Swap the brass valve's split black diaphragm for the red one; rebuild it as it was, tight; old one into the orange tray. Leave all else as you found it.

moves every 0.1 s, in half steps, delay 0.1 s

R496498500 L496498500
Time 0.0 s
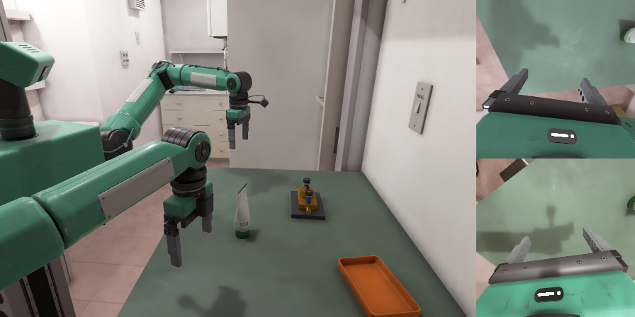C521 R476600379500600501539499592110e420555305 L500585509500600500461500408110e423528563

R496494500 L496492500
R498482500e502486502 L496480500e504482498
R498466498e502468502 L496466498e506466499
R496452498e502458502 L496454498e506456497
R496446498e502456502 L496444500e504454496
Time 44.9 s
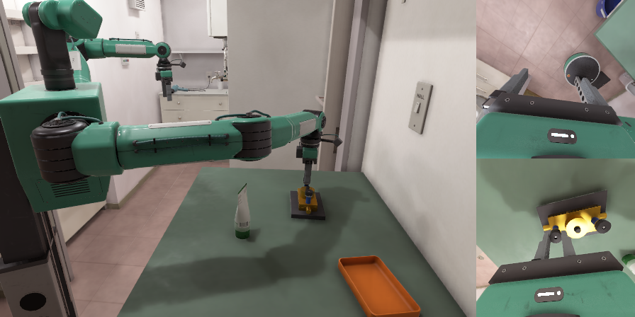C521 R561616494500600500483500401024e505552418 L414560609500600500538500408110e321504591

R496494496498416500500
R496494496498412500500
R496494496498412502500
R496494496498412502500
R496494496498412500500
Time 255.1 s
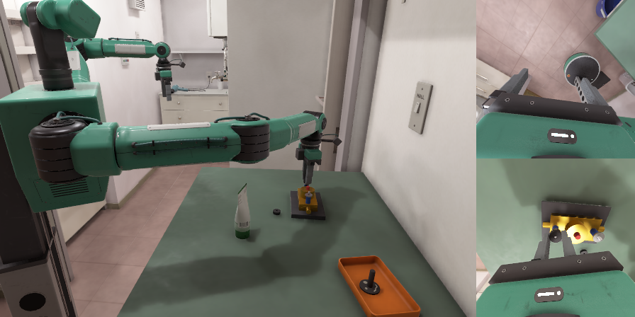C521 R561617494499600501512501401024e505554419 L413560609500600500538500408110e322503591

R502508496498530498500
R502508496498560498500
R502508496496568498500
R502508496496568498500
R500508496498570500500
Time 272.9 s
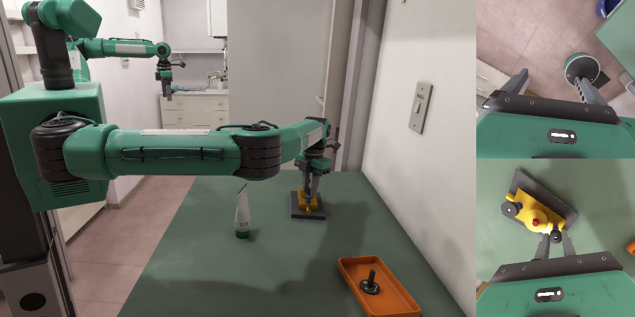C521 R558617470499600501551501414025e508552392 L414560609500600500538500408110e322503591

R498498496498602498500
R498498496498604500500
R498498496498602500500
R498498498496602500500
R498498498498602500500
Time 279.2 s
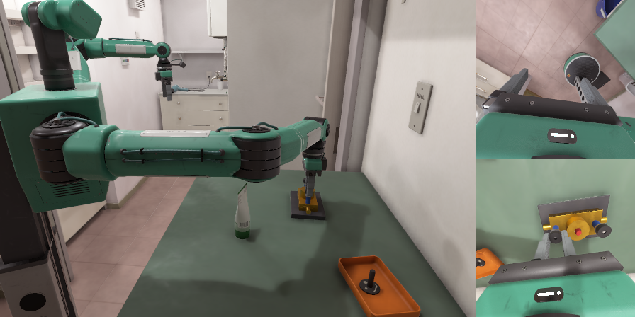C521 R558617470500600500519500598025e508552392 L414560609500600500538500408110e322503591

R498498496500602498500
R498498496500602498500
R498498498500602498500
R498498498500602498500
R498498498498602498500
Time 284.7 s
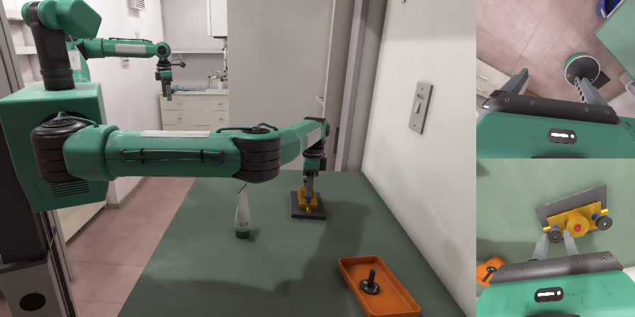C521 R558617470500600500507500600032e508553392 L414560609500600500538500408110e322503590

R498498498500406500500
R498498498500440500500
hold
hold
R498498498500500500468
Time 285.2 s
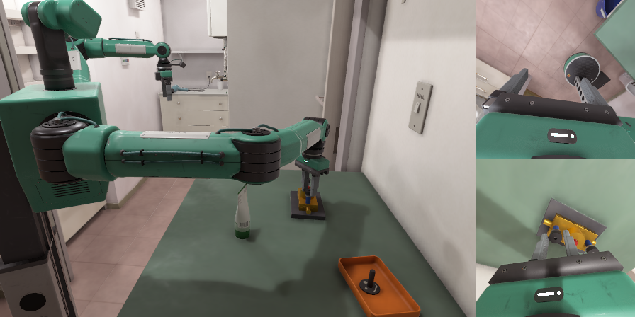C521 R558617470500600500453500588032e508554391 L414560609500600500538500408110e322503590

hold
hold
hold
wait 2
R498498498500546500500
R498498498500592500500e501494508
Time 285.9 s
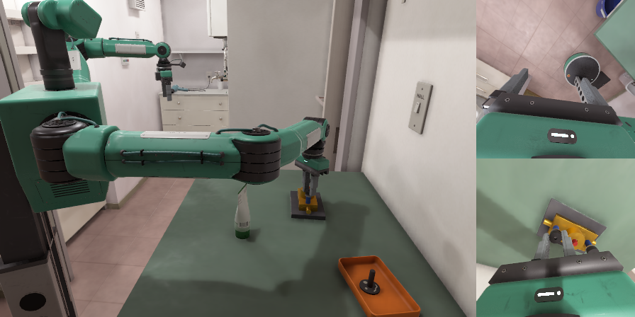C521 R558617470500600500453500588024e508554392 L414560609500600500538500408110e322503590

R498498498500608500500
R498498498500610498500
R498498498500610498500
R498498496500610498500
R498498496500608498500
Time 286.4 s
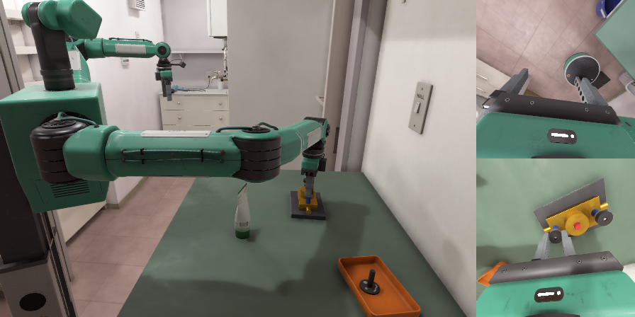C521 R558617470500600500546500589024e508553392 L414560609500600500538500408110e322503590

R498498496500610498500
R498498496500610496500
R498498496500610496500
R498498498500610498500e501496506
R498498498500610498500
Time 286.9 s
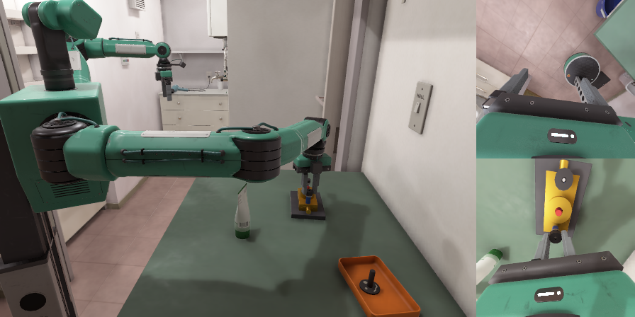C521 R558617470499600500600501496024e508552392 L414560609500600500538500408110e322503590

R498498496498610498500
R498498496498610498500
R498498496498610498500
R498498496498608498500
R498498496496610498500
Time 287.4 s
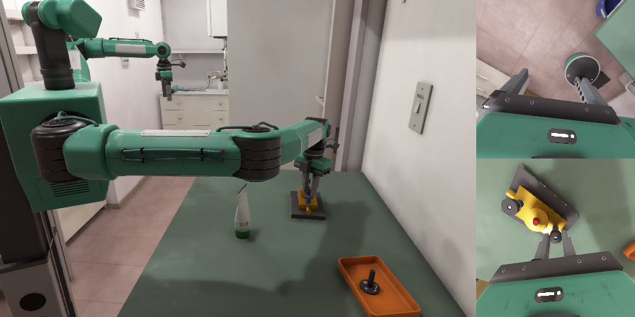C521 R558617470499600501556501417024e508552392 L414560609500600500538500408110e322503590

R498498496496610498500e501492510 Le508500503
R498498498496610498500
R498498498496610500500
R498498498498610500500
R498498498498608500500
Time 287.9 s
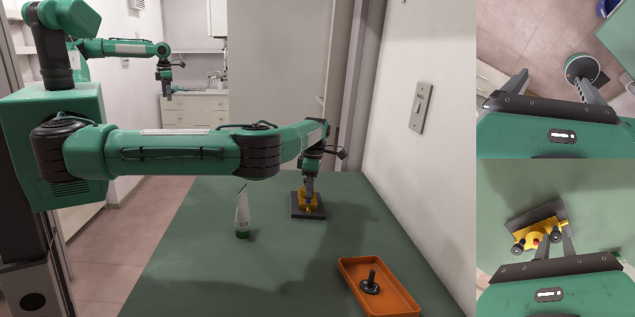C521 R558617470500600501447501415024e508551392 L414560609500600500538500408110e322503591

R498498498498608500500
R498498498498610500500
R498498498498610500500e499490510
R498498498498602500500
R498498498500570500500
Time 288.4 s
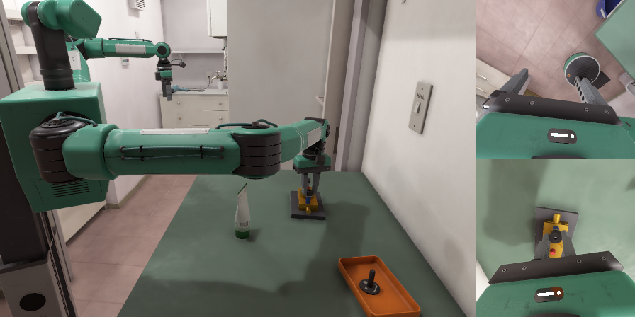C521 R558617470500600501400500500024e508550392 L414560609500600500538500408110e322504590

R498498498500534500510
R498498498500512500507
hold
hold
R498498496500492500500
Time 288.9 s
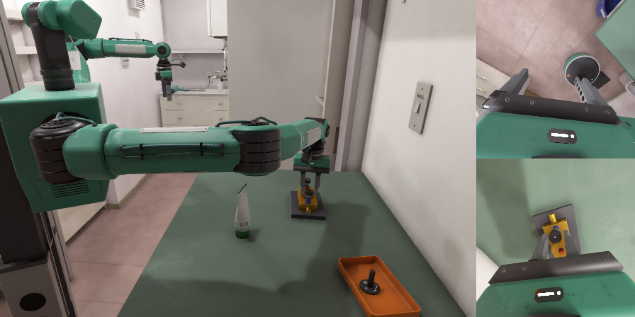C521 R558617470500600500403500525031e508549392 L414560609500600500538500408110e322503590

R498498496500456500500
R498498496500418500500
R498498496500402502500
R498500496500400502500
R498500498500398500500
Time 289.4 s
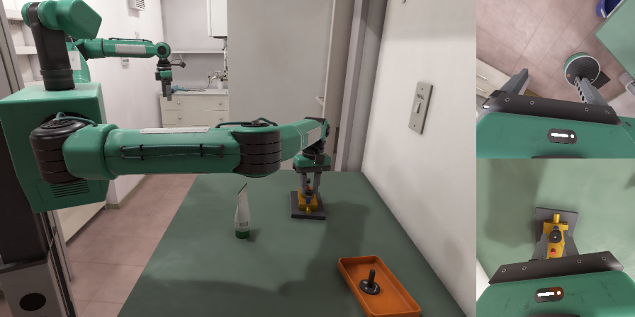C521 R558617470499600500406499465031e508551392 L414560609500600500538500408110e322503590

R500498498500398500500
R500498498500398500500
R498498496500398500500
R498498496500398500500
R498498496500398500500
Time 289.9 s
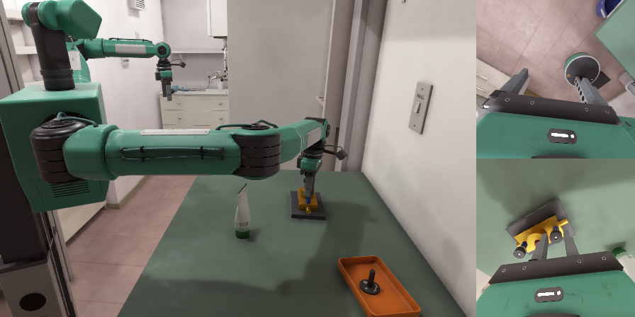C521 R558617470500600500475500403031e508552392 L414560609500600500538500408110e322503590

R498498498500398500500
R498498498500398502500e499498508
R498498498500398502500
R498498498502398500500
R498500496502398500500
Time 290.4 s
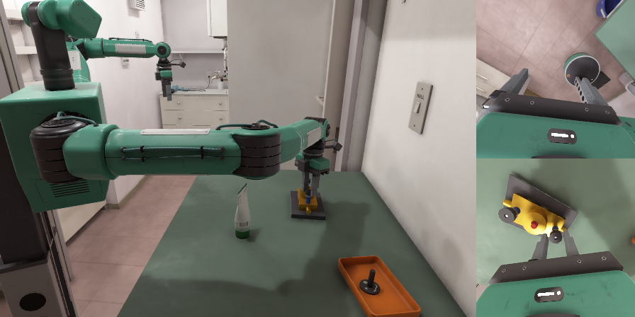C521 R558617470500600499558500419031e508551393 L414560609500600500538500408110e322503591

R498498496500398500500
R498498496500398500500
R498498498500398502500
R498498498500398502500
R498500498500400500500
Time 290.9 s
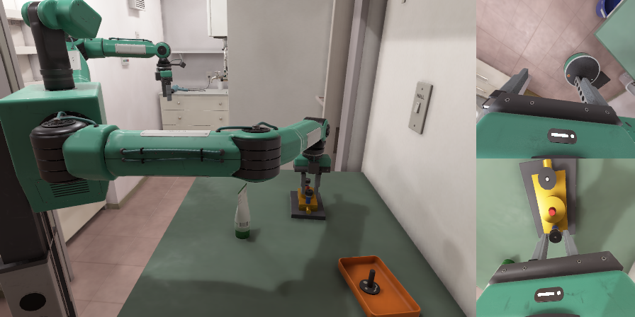C521 R558617470500600500599500512031e508553392 L414560609500600500538500408110e322503591

R498500496500398500500
R498498496500398500500
R498498498500398500500
R498498498500398502500e501496508
R498498498500398502500
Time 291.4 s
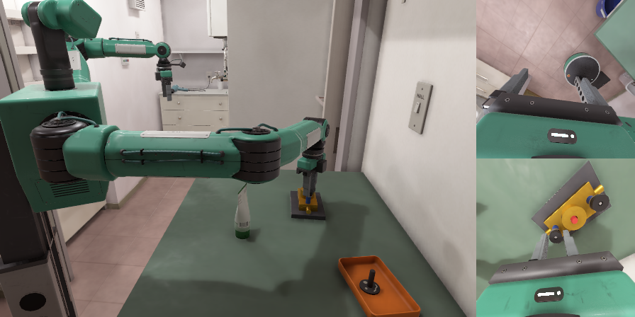C521 R558617470500600500547500588031e508553392 L414560609500600500538500408110e322503591

R498498498500398500500
R498500496500398500500
R498498496500404502500
R498498498500440502500
R498498498500480500500
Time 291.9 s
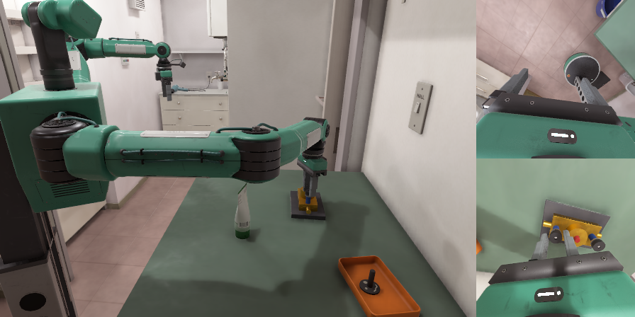C521 R558617470500600500465500594031e508553392 L414560609500600500538500408110e322503590

hold
R498498498500500500468
R498498498
hold
hold
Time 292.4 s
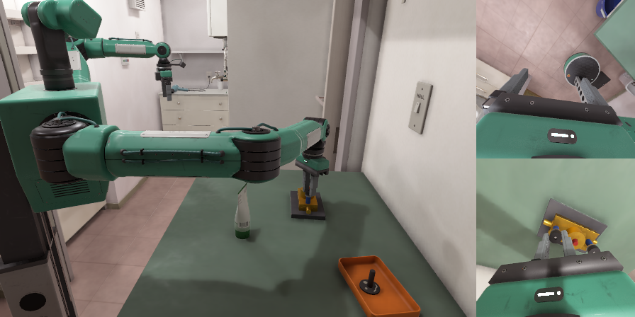C521 R558617470500600500456500590024e508553392 L414560609500600500538500408110e322503590

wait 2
R498498498502546498500
R498498498502592498500
R498498498500608498500
R498498498500608498500
R498498498500608498500
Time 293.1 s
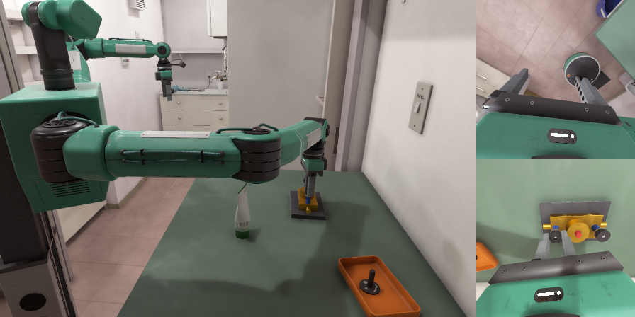C521 R558617470500600500520500598024e508553392 L414560609500600500538500408110e322503590

R498498498500608498500e501494506
R498498496500610498500
R498498496500610498500
R498498496500608498500
R498498498500608498500
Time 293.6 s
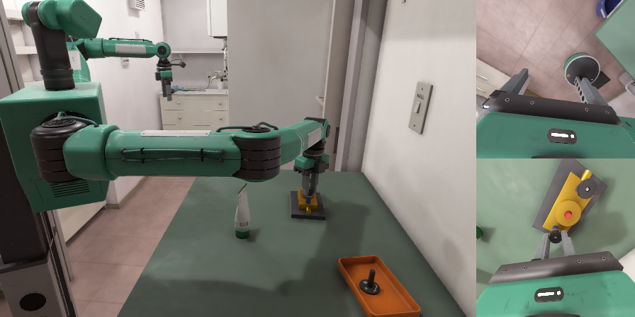C521 R558617470499600500594501534024e508552392 L414560609500600500538500408110e322503590

R498498498498610498500
R498498498498610498500
R498498498498608498500
R498498496500608498500
R498498496498608498500e502494504
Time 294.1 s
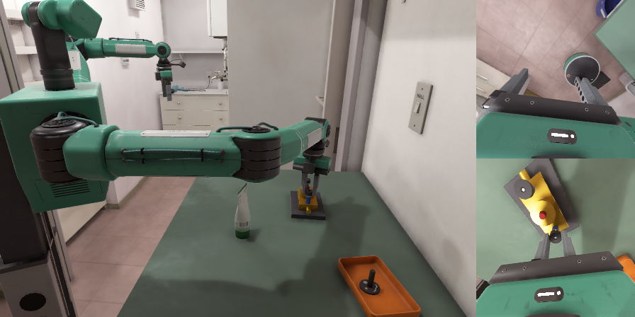C521 R558617470499600500578501437024e508553392 L414560609500600500538500408110e322503590

R498498496498610498500
R498498498498610498500
R498498498498610498500
R498498498498608498500
R498498496498608498500
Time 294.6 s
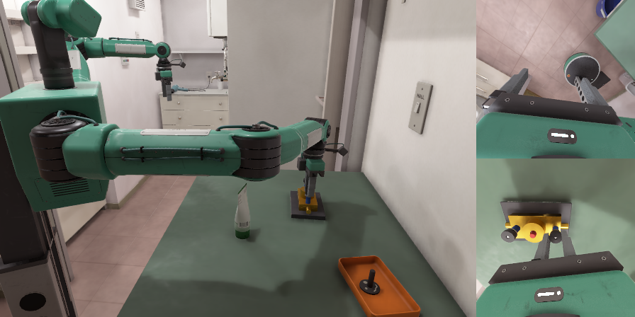C521 R558617470499600501485501401024e508552392 L414560609500600500538500408110e322503591

R498498496498610498500e501492510 Le506498501
R498498498498610500500
R498498498498608500500
R498498498498608500500
R498498498498608500500
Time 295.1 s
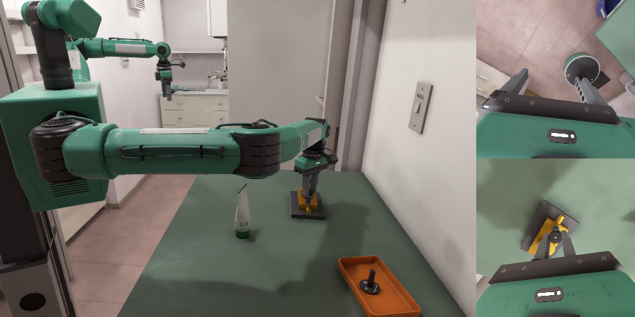C521 R558617470500600501412500452024e508551392 L414560609500600500538500408110e322503590

R498498498498602500500
R498498498500570500500
R498498498500532500510
R498498498500510500507
hold
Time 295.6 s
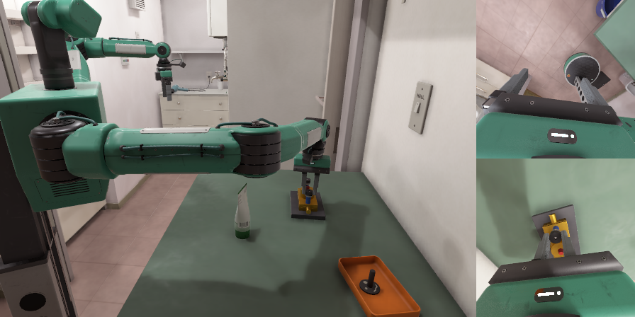C521 R558617470500600500403500524032e508550392 L414560609500600500538500408110e322503590

hold
R500498496500492500500
R498498496500456500500
R498498496500414500500
R498498496500396500500
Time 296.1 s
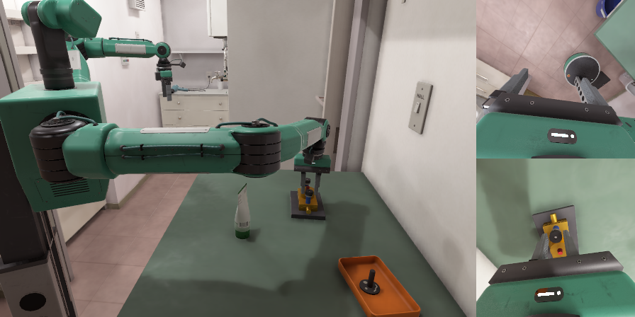C521 R558617470500600500400500501031e508551392 L414560609500600500538500408110e322503590

R498498496500392500500
R498498498500390500500
R498500498500392502500
R498500498500392502500e501498508 Le506498501
R498498496500392500500
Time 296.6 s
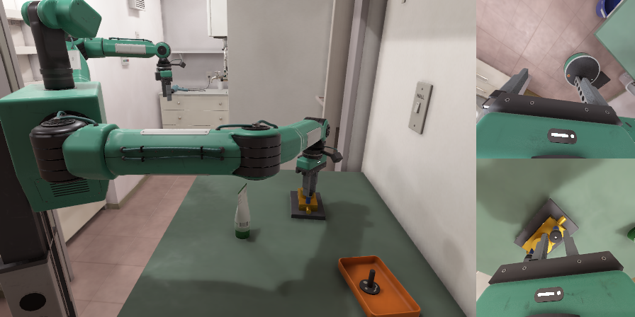C521 R558618470499600500447499415031e508551393 L414560609500600500538500408110e322503590

R498496496500392500500
R498498496500392500500
R498500498500392502500
R498498498500392502500
R498498498502392500500
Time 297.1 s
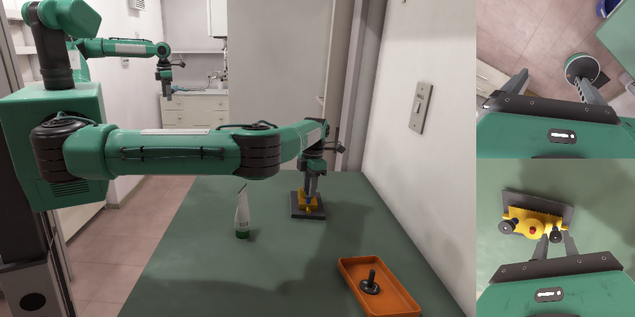C521 R558617470499600499545499411031e508552393 L414560609500600500538500408110e322503590

R498498496502392500500
R498498496500390500500
R498498498500390500500
R498500498500392502500
R498500498500394502500
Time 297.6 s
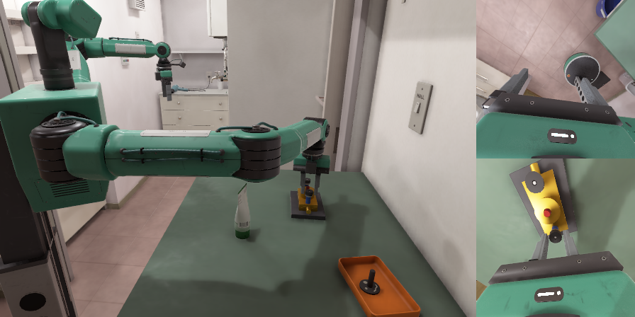C521 R558617470500600500599500483031e508553392 L414560609500600500538500408110e322503590

R498498498500392500500
R498498496500390500500
R498498496500392500500e502496504
R500498498500392502500
R500498498500392502500
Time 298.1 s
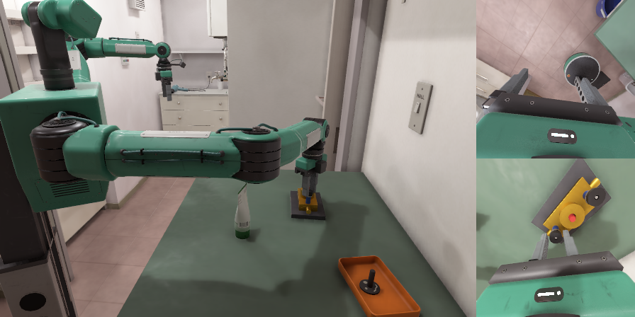C521 R558617470501600500558500581031e508553392 L414560609500600500538500408110e322503590

R498498498500390500500
R498498496500390500500
R498498496500400502500
R498500496500438502500
R498498498
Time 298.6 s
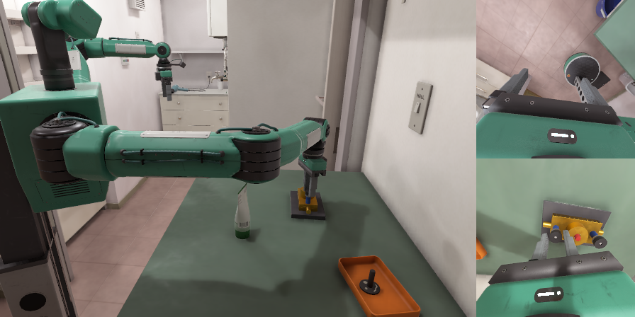C521 R558617470500600500472500596031e508553392 L414560609500600500538500408110e322503590

hold
R498498498500500498469
hold
hold
hold
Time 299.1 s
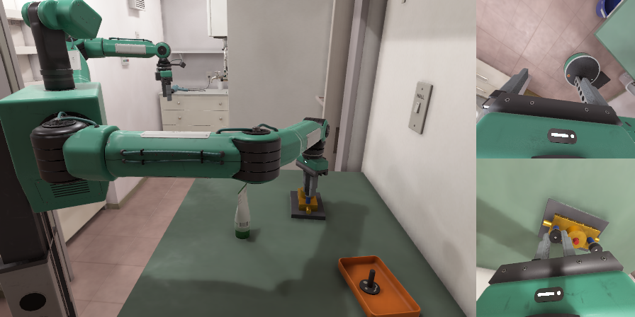C521 R558618470500600500462500593023e508553392 L414560609500600500538500408110e322503590

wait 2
R498498498502546500500
R498498496502590500500
R498498498500606500500
R498498498500608498500
R498498498500608498500e500492504
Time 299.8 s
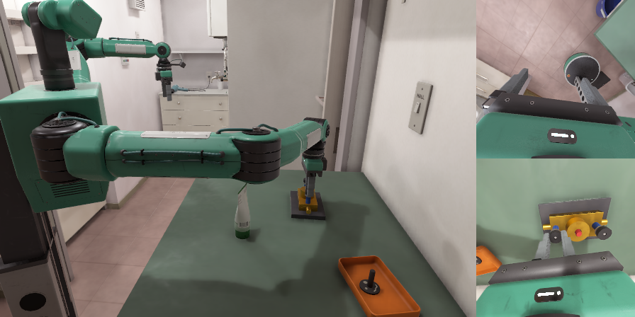C521 R558618470500600500515500599023e508554392 L414560609500600500538500408110e322503590

R498498498500608498500
R498498498500608498500
R498500498500606498500
R498500498500608498500
R498502498500608498500
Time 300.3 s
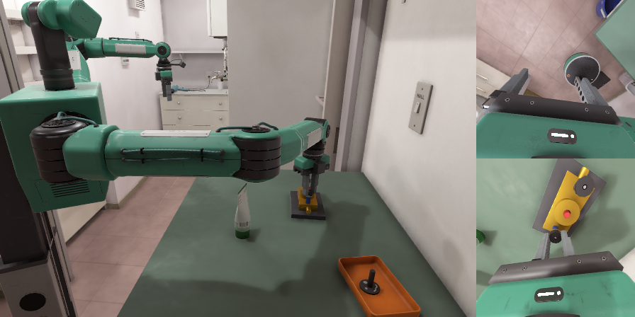C521 R558618470500600500592500539023e508553392 L414560609500600500538500408110e322503590

R498502498500608498500
R498502498498608498500
R498504498498608498500
R500504498498608498500
R500506498498608498500e501496508
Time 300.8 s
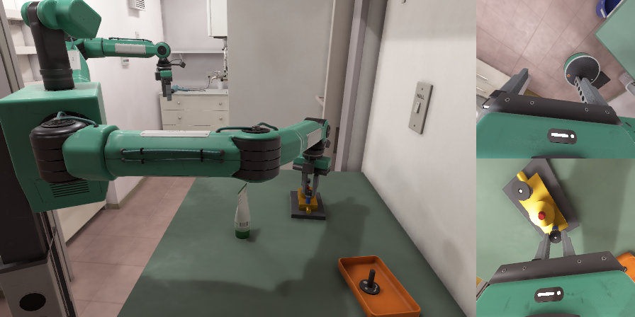C521 R558618470499600500575501434023e508553392 L414560609500600500538500408110e322503590

R500506498498602498500
R500506498498568498500
R500508498498532498500
hold
R500508496498502498500
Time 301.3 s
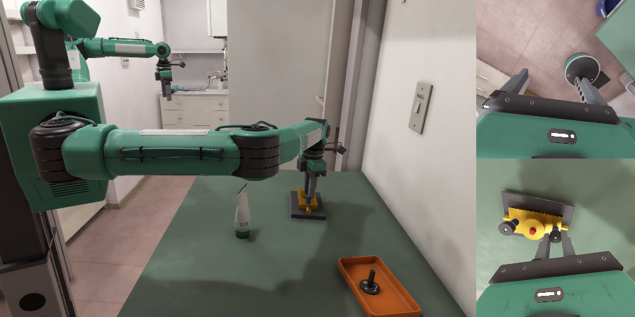C521 R558618470499600501521501402023e508552392 L413560609500600500538500408110e322503590

hold
hold
R500508498498528498500
R500508498498558498500
R500508498498568498500
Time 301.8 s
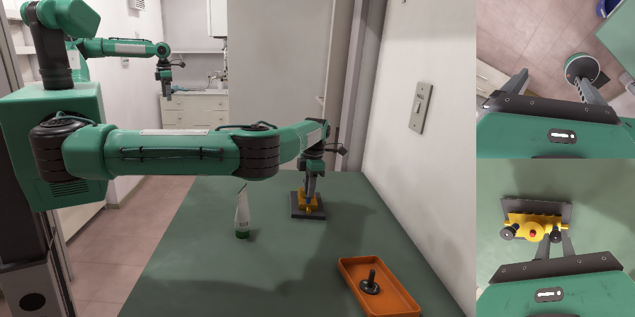C521 R558618470499600501505501400023e508552392 L413560609500600500538500408110e322503590

R500508496498570498500
R500508496498570498500
R500508496498572498500
R500508496498572500500
R500508496498572500500
